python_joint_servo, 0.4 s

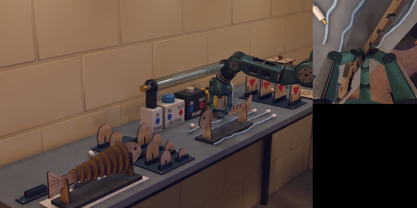R joints 49 21 79 -11 -61 -166, 380 -388 86, -3 -3 -100, -47 89 -1, 0, tips 0 -13 152, 5 3 151, -5 3 149. Torso joints 833. Base. Camera 1314 1307 711, -35 -89 -29, -93 37 0
arm.servo_j([0.862, 0.375, 1.372, -0.200, -1.062, -2.894])
arm.gripper.move(0.000)
arm.move_thumb(0.000, -0.013, 0.152)
arm.move_index(0.005, 0.003, 0.151)
arm.move_middle(-0.005, 0.003, 0.149)
torso.move(0.833)
base.move(0.000, 0.000, 0.000)

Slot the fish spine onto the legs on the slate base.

arm.servo_j([0.854, 0.377, 1.338, -0.210, -1.041, -2.880])
arm.gripper.move(0.041)
arm.move_thumb(0.000, 0.020, 0.129)
arm.move_index(-0.030, -0.018, 0.114)
arm.move_middle(0.027, -0.016, 0.117)
